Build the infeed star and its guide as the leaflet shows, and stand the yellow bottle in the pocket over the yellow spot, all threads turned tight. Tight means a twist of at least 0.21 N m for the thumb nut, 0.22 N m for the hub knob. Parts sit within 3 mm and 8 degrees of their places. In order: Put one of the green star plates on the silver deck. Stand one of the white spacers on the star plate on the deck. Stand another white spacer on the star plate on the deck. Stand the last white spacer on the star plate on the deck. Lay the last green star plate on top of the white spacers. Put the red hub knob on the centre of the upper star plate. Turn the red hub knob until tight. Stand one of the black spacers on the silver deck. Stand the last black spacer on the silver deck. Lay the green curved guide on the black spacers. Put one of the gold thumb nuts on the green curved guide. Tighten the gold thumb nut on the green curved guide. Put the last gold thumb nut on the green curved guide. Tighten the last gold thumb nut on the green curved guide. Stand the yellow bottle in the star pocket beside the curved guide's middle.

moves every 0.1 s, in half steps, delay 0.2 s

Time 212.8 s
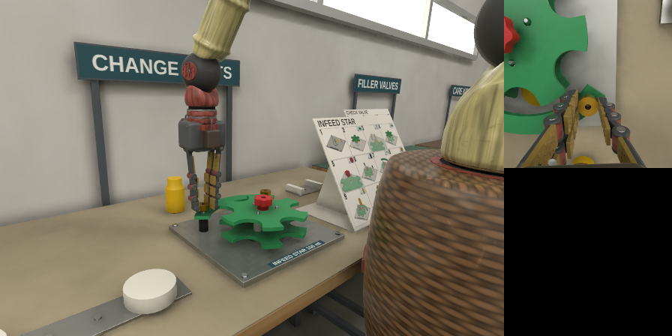C513 R473563412499600501418500443027e528407384

R504498500498618501500
R506498501498618501500
R506498501500618500500
R506498501500618500500
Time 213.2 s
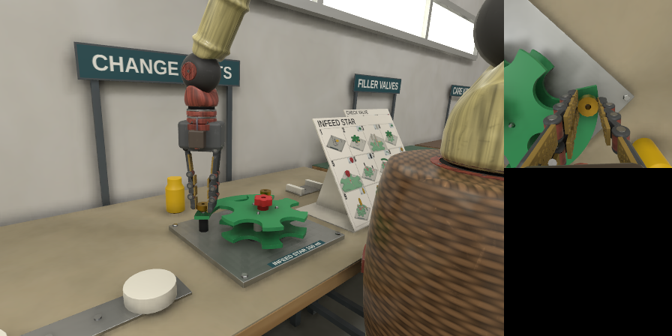C513 R473563412499600501401499511027e528407384

R506498501500616500500
R506498501500616500500
R506498501500618500500
R507498500500618500500
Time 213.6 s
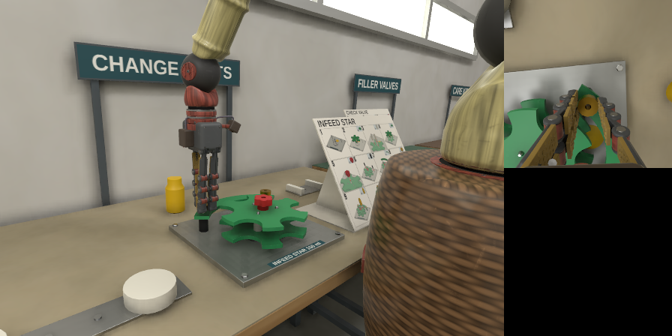C513 R473563412499600501449499586027e528407384

R507498500500618500500
R506498499498618501500
R506498499498616501500
R506498499500616500500
